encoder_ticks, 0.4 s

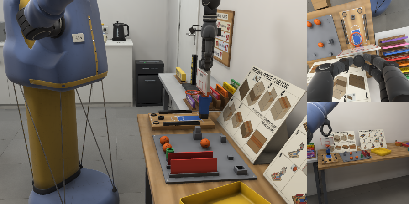R joints 123 9 -115 90 -71 31 56, 789 76 269, 1 -1 -100, -39 92 -1, 22, tips 0 -23 177, 15 23 178, -15 22 178. Torso joints 608. Base. Camera 1294 -1224 534, -49 82 -31, 86 52 2
3445,2145,738,3066,1239,2404,2685,22,0,-23,177,15,23,178,-15,22,178,608,0,0,2048

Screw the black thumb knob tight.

3444,2143,740,3065,1232,2402,2706,8,0,-9,171,15,12,174,-15,10,174,608,0,0,2048
